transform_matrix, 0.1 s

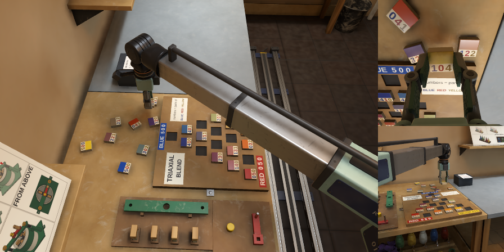R 761 -564 70, 0 0 -100, 6 -100 0, 35. Base. Camera 594 131 842, 2 -60 -80, -100 -4 0
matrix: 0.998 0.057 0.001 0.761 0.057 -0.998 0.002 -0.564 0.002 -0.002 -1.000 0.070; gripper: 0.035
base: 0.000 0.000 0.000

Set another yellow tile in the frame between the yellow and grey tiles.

matrix: 0.999 0.040 0.001 0.693 0.040 -0.999 0.002 -0.563 0.002 -0.002 -1.000 0.070; gripper: 0.026
